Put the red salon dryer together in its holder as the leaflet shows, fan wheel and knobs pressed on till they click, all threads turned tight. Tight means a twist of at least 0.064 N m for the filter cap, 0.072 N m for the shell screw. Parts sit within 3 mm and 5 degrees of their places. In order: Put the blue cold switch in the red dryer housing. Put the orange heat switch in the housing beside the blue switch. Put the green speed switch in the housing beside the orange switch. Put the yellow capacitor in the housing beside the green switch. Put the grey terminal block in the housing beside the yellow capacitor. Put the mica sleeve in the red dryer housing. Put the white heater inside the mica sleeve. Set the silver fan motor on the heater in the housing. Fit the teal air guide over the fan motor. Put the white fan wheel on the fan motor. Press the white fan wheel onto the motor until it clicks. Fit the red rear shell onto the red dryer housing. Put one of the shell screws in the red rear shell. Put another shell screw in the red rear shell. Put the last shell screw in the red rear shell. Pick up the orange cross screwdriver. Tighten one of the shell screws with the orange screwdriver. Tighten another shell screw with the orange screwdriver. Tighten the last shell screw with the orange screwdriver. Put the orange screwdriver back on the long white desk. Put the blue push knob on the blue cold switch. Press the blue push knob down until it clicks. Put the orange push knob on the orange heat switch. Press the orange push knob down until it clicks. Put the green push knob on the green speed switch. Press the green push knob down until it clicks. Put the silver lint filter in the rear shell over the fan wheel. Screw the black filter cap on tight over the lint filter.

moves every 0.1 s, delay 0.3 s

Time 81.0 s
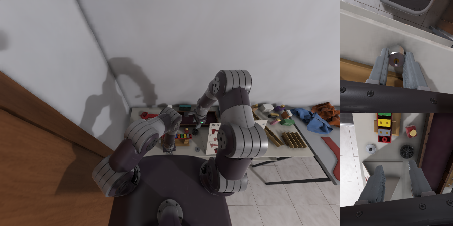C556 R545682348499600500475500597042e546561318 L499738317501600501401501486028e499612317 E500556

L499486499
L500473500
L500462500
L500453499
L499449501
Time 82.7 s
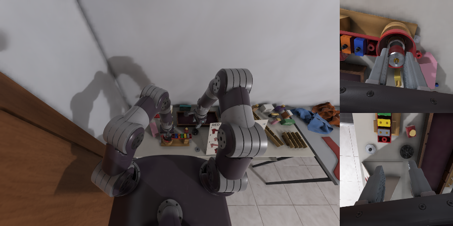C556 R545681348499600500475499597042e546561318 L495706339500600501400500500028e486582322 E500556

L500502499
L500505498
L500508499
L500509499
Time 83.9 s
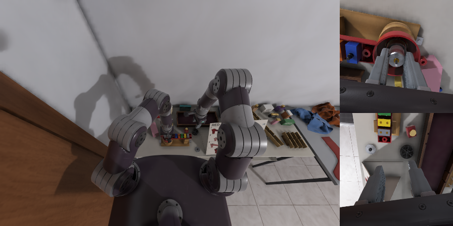C556 R545681348499600500475500597042e546561318 L496715340500600501400500500028e487591324 E500556

hold
hold
R500494499
R500490497 L499500499500500500510
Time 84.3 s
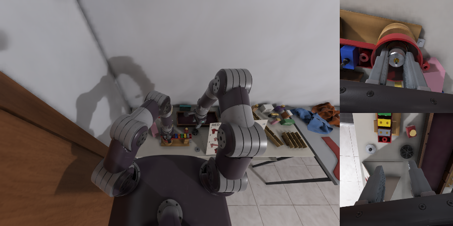C556 R545681348499600500475500597042e546561318 L496717340501600501400500500028e487593325 E500556

R503491488 L499500499500500500506
R507495477 L500499499
R511502464 L500493498
R515509455 L500487498
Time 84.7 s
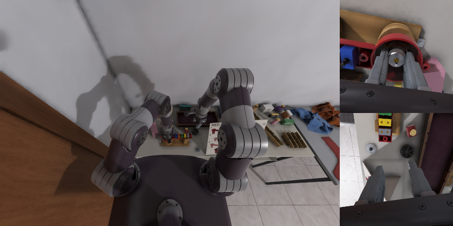C556 R546679347499600500475499597042e547558315 L496717340500600501400500500038e487593325 E500556

R516512452 L499481499
R515512454 L500476501
R513510461500500499500 L505475503500501500500
R510508469 L512476507500501500540
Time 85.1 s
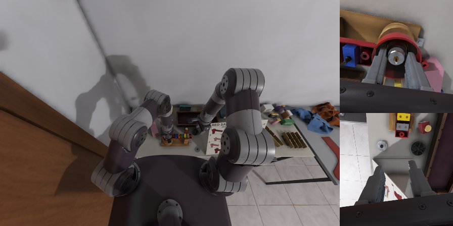C556 R552681330499600501475499597042e551557311 L496713339500600501400500500034e486588324 E500556

R506506478 L523476514500502500540
R503504487 L533473520500503500540
R501501494 L538470523499504500520
R500499498 L540470524499504500500
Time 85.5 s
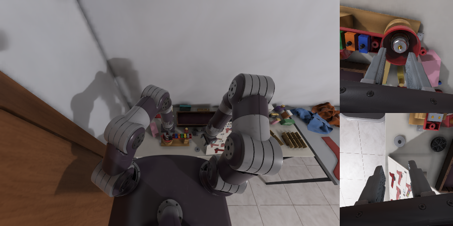C556 R557685315500600501475499597042e556559308 L500703342501600502400501502067e488580321 E500556

L538471523499504500500
L534473520500504500500
L528477516500503500500
L521483513500502500500
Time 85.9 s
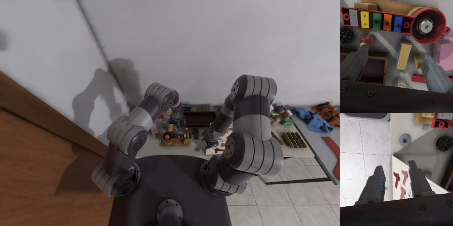C556 R558686313500600501475499597042e557559308 L517690352500600501400500507094e493577319 E500556

L514489509
L508493505
L503496502
L500498499
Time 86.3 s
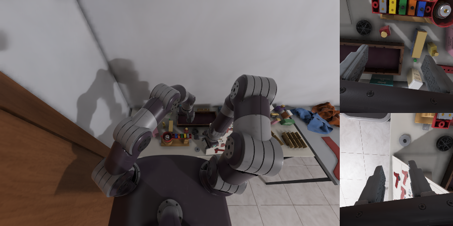C556 R557686313500600501475499597042e556559308 L528681359500600500401500512094e496579319 E500556

hold
hold
hold
B501497500
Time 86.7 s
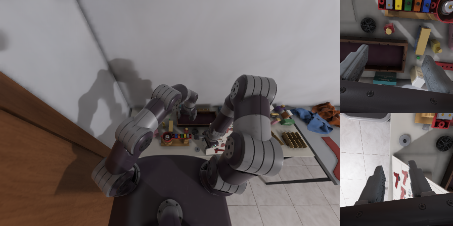C556 R558686313500600501475499597042e557559308 L530680360500600500401500512094e497579319 E500556

B502491500
B503484500
B504477500
B506471500
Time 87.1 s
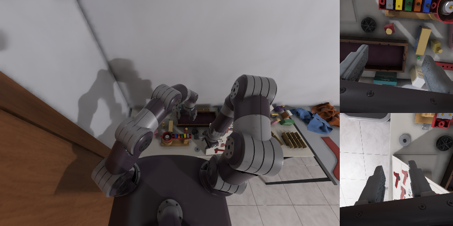C556 R558686313500600501475500597042e558559308 L531680360500600500401500512094e498579319 E500556

B507466500
B508460500
B509455500
L500499499500501500500 B510450501
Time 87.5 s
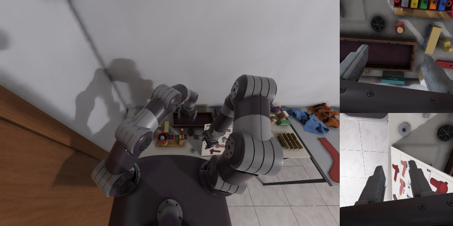C556 R558686313500600501475500597042e555559307 L530680360500600500401500512094e495579319 E500556

B511446501
B512442500
B513439500
B513437500
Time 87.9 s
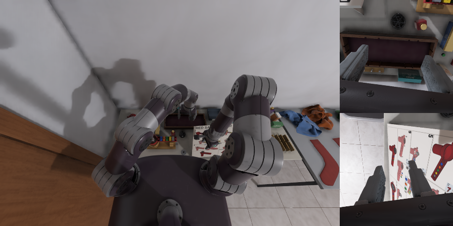C556 R558686313500600501475499597042e557559308 L530680361500600500401500513094e497579319 E500556

B513436500
B513433500
B513432500
B513434500
